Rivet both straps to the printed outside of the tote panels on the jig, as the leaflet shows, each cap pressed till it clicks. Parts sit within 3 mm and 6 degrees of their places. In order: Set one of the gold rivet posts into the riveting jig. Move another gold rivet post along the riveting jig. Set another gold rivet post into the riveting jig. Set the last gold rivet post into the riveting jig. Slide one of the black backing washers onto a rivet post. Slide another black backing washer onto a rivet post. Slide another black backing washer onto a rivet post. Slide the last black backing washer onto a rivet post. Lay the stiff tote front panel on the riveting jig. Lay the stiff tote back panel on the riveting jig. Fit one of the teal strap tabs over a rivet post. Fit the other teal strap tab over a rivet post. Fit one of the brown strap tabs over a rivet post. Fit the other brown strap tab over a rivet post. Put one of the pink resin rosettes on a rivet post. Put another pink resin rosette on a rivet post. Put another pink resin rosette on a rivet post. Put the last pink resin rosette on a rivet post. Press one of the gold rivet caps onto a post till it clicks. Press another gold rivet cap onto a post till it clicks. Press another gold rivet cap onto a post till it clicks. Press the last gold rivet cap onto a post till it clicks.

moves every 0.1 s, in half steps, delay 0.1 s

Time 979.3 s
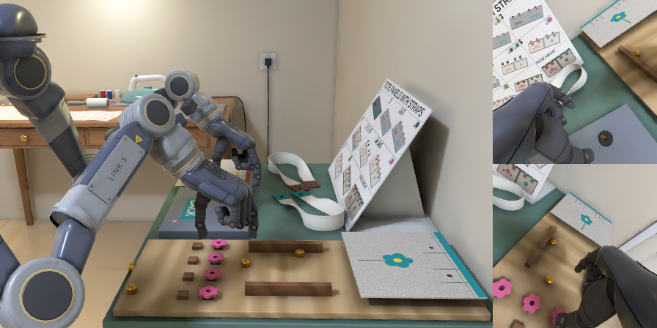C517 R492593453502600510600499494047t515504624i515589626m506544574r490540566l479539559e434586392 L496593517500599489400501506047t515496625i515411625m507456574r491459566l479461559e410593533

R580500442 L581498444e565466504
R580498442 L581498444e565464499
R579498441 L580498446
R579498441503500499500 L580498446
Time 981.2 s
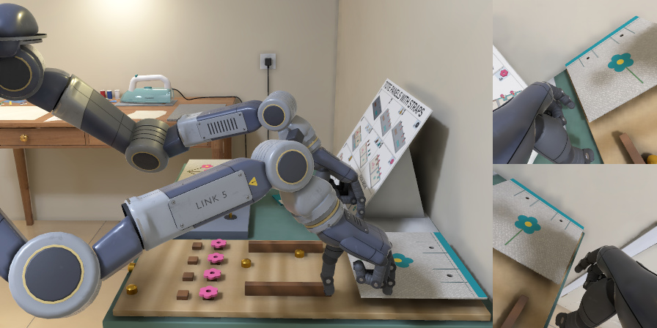C517 R539601422502599510600498495047t515504624i515589626m506544574r490540566l479539559e444572382 L543601486501599490400502505047t515496625i515411625m507456574r491459566l479461559e446573522

hold
hold
R499514502 L497512501501500498500
R498528504501502498500 L496528500
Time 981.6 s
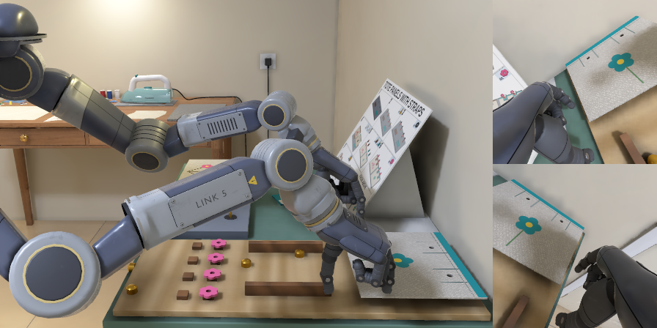C517 R539601422503599510600498495047t515504624i515589626m506544574r490540566l479539559e444572382 L543601487501599490400502505047t515496625i515411625m507456574r491459566l479461559e446573522

R498534504 L496532500
R497530501 L498528499e495504502
R498516504 L498516495
R498504508 L497504492
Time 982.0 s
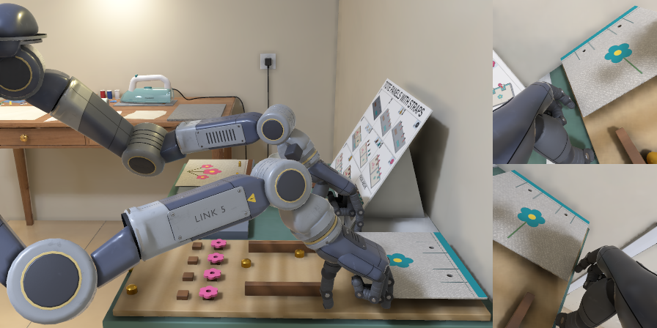C517 R539608423503599511600498494047t515504624i515589626m506544574r490540566l479539559e443575383 L542608487502600490400502505047t515496625i515411625m507456574r491459566l479461559e444576522

R498498508 L496498491
R499498506 L497498492
R497498505 L499498493
R494498504 L496496496
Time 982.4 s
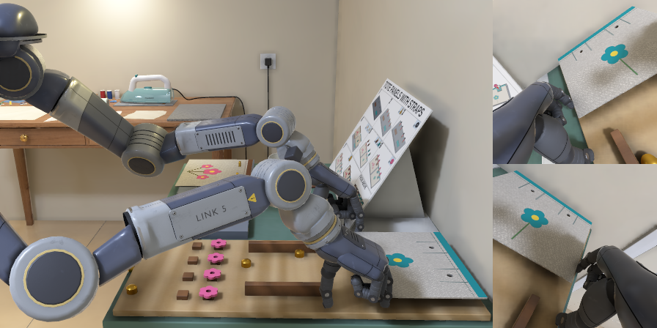C517 R540608424503599511600497495047t515504624i515589626m506544574r490540566l479539559e443575384 L542608485502599490400502505047t515496625i514411625m507456574r491459566l479461559e444576521

R476496504 L476494499
R456492503 L454494502i501500500
R443492503 L441496502
R438496503i501500500 L439498501i502500500
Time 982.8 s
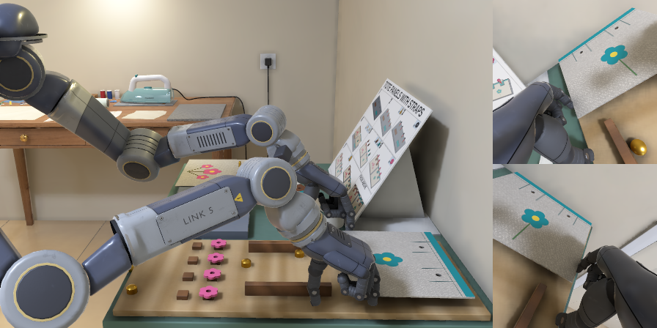C517 R533607425503599511600497494048t515504624i514589626m506544574r490540566l479539559e440578383 L536607485502599490400503505047t515496625i514411625m507456574r491459566l479461559e441579522

R445498504499498502500 L444498501
R454500502e479516487 L453500504499502502500
R471502495 L473502509
R492502485i501499500 L495504515
